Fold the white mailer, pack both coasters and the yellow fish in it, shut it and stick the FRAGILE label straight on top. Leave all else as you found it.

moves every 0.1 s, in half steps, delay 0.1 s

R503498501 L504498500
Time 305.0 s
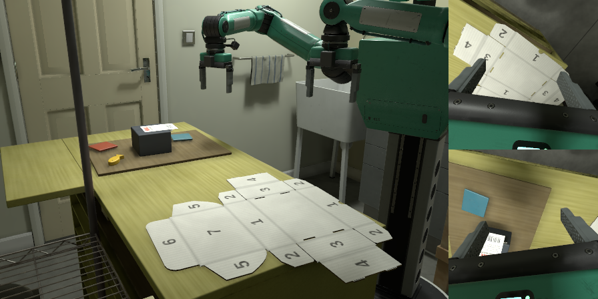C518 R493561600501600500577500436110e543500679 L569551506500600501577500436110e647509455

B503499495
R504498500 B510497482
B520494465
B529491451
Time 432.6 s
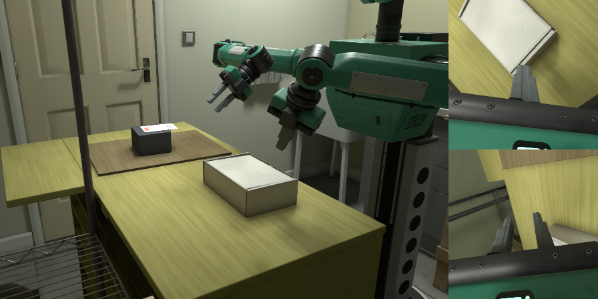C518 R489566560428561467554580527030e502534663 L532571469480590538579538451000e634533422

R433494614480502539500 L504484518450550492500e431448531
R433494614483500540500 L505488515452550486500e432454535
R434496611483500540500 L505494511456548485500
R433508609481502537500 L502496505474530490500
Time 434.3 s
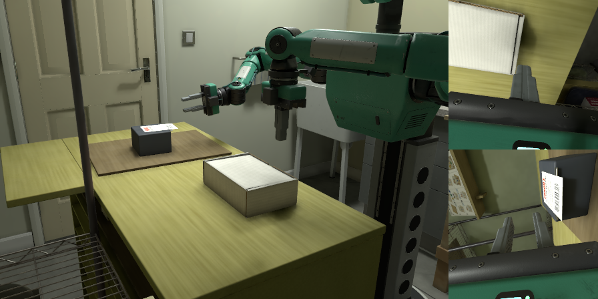C518 R462574602410512459511599505030e540544710 L533568472500600500547500412000e616519430

L504498498
R502498499
R502504499
R502520499
R499540498
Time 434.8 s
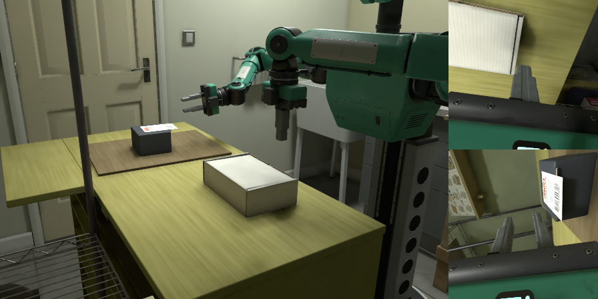C518 R462575602410512459511599505030e540544710 L533568472500600500547500412000e616519430

R497560499
R491566495
R475560489
R466542482e459514468
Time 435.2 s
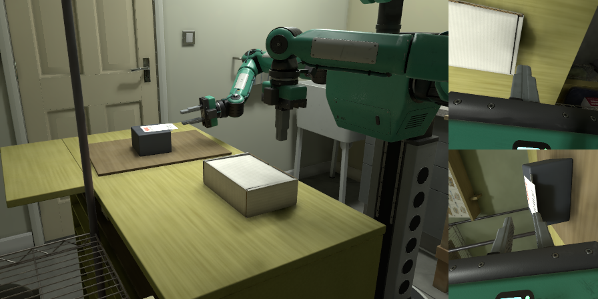C518 R460588601410512459511599505030e536546707 L533568472500600500547500412000e616519430

R466520482e465506472
R475502487
R489498494
hold
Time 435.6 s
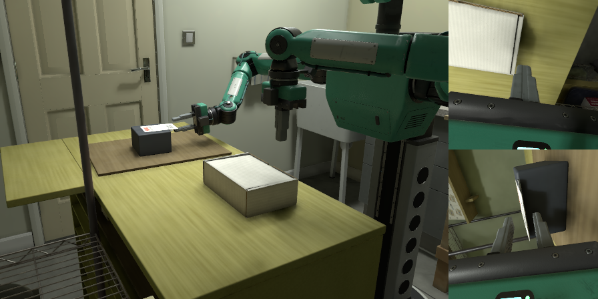C518 R453592598410512459511599505030e529548702 L533568472500600500547500412000e616519430

hold
R504496498500500500470
hold
hold
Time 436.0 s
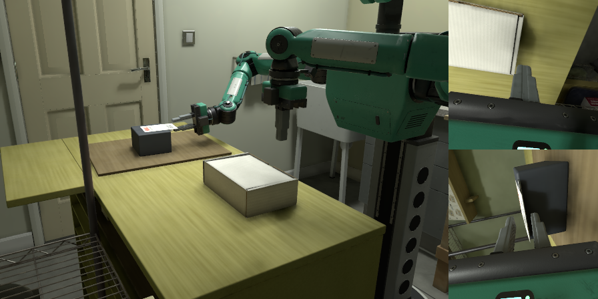C518 R453592598410512459511599505013e529548702 L533568472500600500547500412000e617519430

hold
hold
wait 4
R503498501
hold
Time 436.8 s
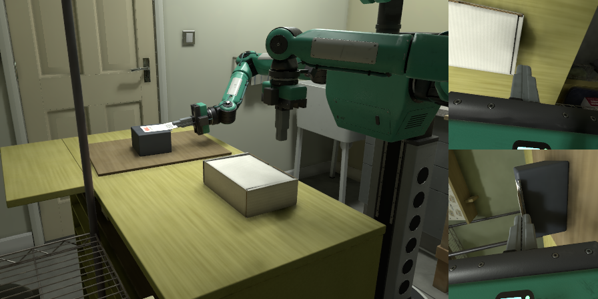C518 R453592598410512459511599505000e529548702 L533568472500600500547500412000e616519430

R503498503
hold
hold
R504488500
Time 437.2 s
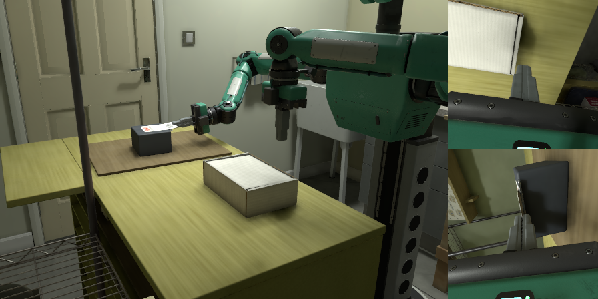C518 R453592598410512459511599505000e529548702 L533568472500600500547500412000e617519430

R504472500
R502450499
R498434496502498499500
R510424482511490491500
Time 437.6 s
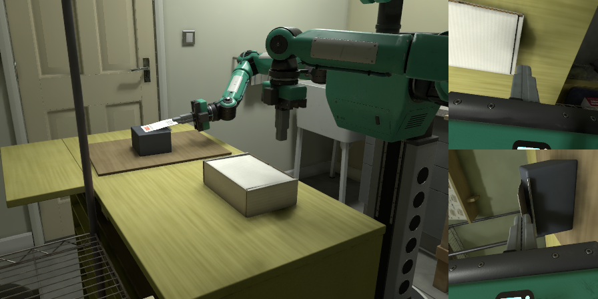C518 R453587598410512459511599505000e531547703 L533568472500600500547500412000e616519430

R523418468520480482500
R540428447525472478500
R554450425527466477500
R562478409527460477500
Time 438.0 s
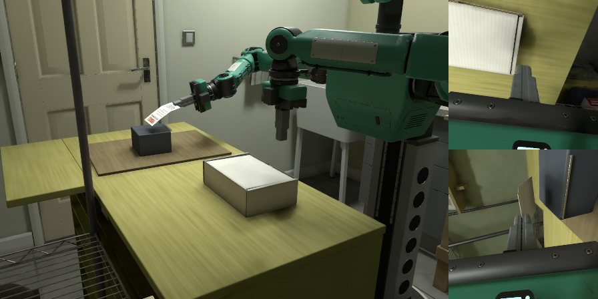C518 R457572592418528451521596519000e534543706 L533568472500600500547500412000e616519430

R563500401523458479500e450480457 Le496500502
R563512401520456480500e447478451
R566512402516454482500e448478447
R567512404510452484500e450480442
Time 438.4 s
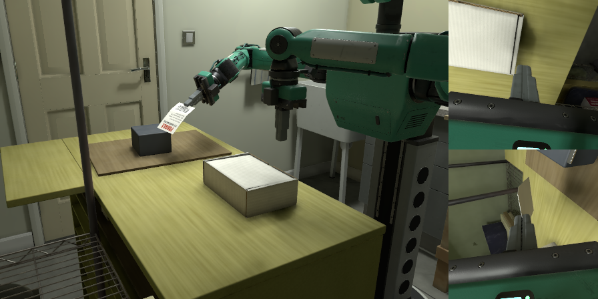C518 R469570572441549436525587542000e525539698 L533568472500600500547500412000e616518430

R567512404507450486500
R564512403501450488500
R564510403498450490500
R564514403493450490500
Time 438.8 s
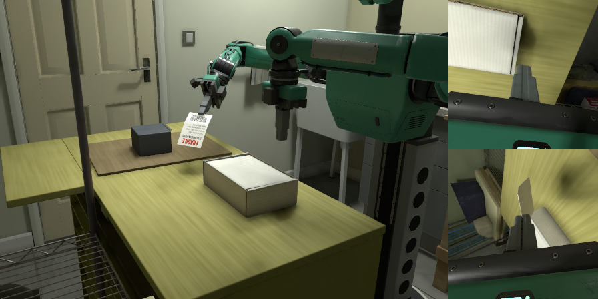C518 R483573551472557423516582555000e514536686 L533568472500600500547500412000e617519431

R564514403490450492500
R564514403484450494500
R565512405480452494500
R565512405475456494500e468586418
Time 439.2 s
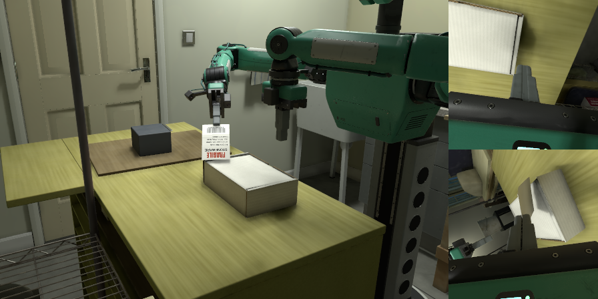C518 R496576531506552415502585552000e505539670 L533568472500600500547500412000e617519430

R565512405470458496500e477604410
R557512417466460498500
R545510438463462497500e511644427
R526504466470472496500e518616448
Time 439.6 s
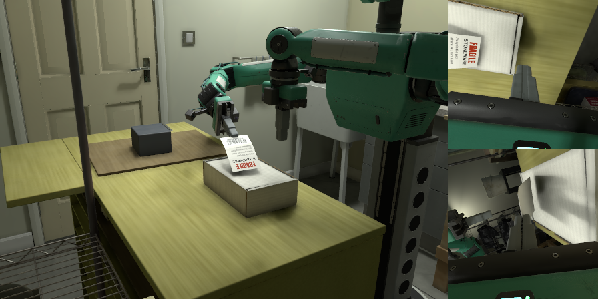C518 R509579511535533413492594532000e500560652 L533568472500600500547500412000e617518430

Re513560475
hold
hold
hold
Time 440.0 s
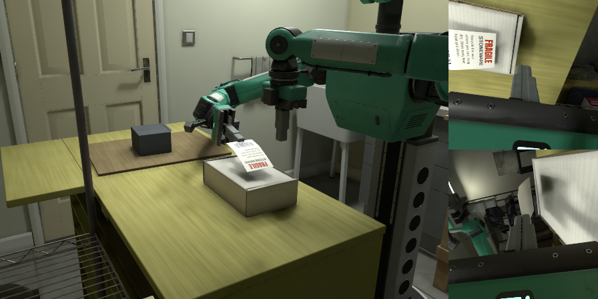C518 R512579507547521414490598518000e503575646 L533568472500600500547500412000e617518430

hold
hold
hold
R501498502
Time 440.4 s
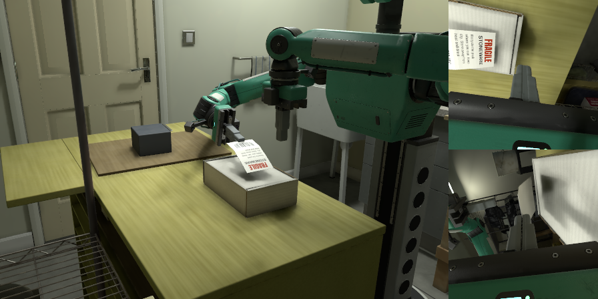C518 R512580507546521414490598518000e502575646 L533568472500600500547500412000e617519430

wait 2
R503500501 L502500504
R503508501 L493508514
R502518504e510526498 L483520530
R501530508e517542499 L471534544
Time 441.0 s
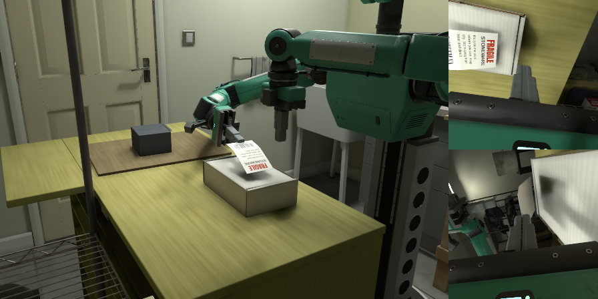C518 R512581507546521414490598518000e503575646 L532570474500600500547500412000e616519431

R500538511e522550499 L465542553
R500542509e522548499 L465552555
R500540509e517538499 L470558551
R501532506 L479566540
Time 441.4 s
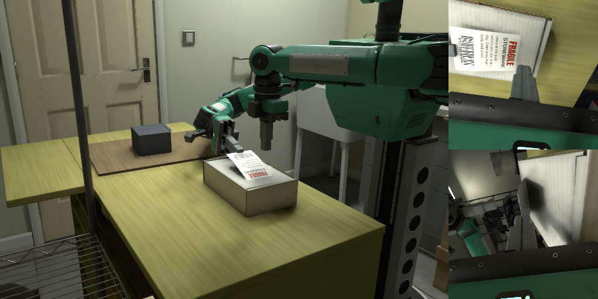C518 R511589509546521414490598518000e507584646 L525580484500600500547500412000e606522435

R502520504 L483568532
R503510503 L491558519
L496542511
L500528504
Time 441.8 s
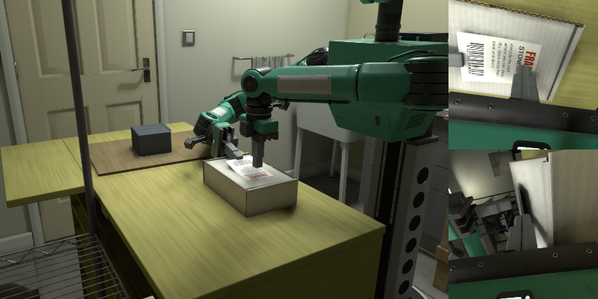C518 R511594510546521414490598518000e509588647 L521593490500600500548500412000e599528439

L501520502
L503516501
L503512501
L503510501
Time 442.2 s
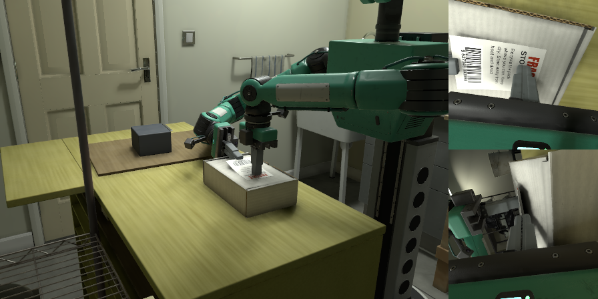C518 R511593510546521414490598518000e509588647 L521598491500600500547500412000e598531439

L503512501
hold
hold
R503496501500500500514
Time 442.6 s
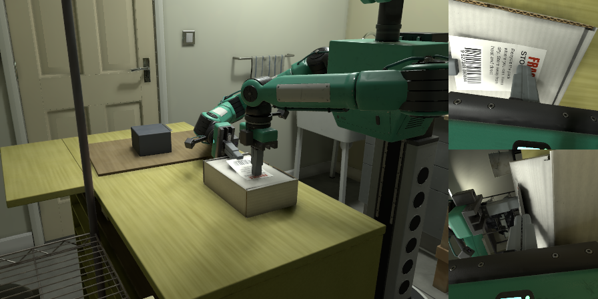C518 R511593509546521414490598518000e509588647 L521598491499600500547500412000e598532439

R503494501
R500494504
R496496511
R488494527
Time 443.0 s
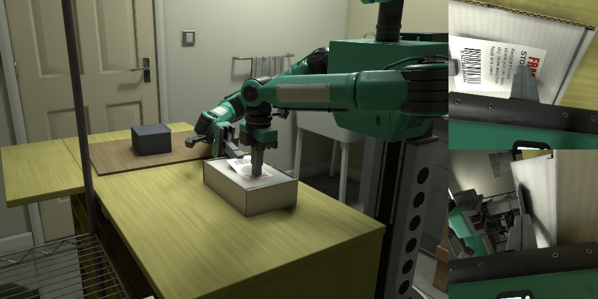C518 R511593509546521413490598518003e509588647 L521598491499600500547500412000e598532439

R477490546 L504508498
R467480563e515504537 L504496498
R465470568e513498543 L501480502499500498531
R465456568e507482545 L491470519
